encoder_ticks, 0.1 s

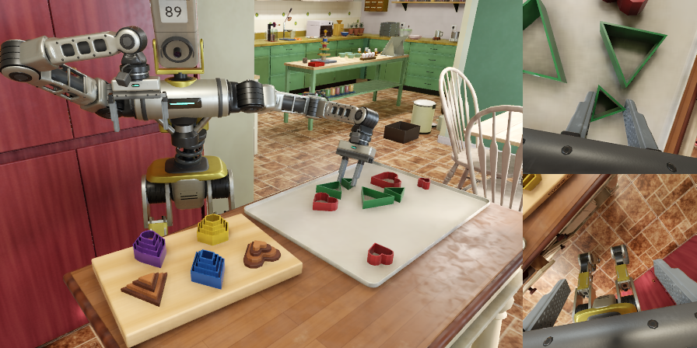R joints 127 36 -90 112 -54 98 -101, 325 -106 252, 0 0 -100, 0 -100 0, 110. L joints 119 121 -112 106 100 -84 -63, 268 500 24, 28 -34 -90, -76 -65 0, 37. Torso joints 402. Base. Camera 1352 5 546, -90 18 -40, 19 98 1
3491,2457,1023,3320,1433,3167,894,110,3400,3425,768,3253,3185,1088,1336,37,402,0,0,2048

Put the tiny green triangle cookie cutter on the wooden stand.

3491,2457,1023,3320,1433,3167,894,110,3400,3424,775,3254,3187,1084,1339,33,402,0,0,2048
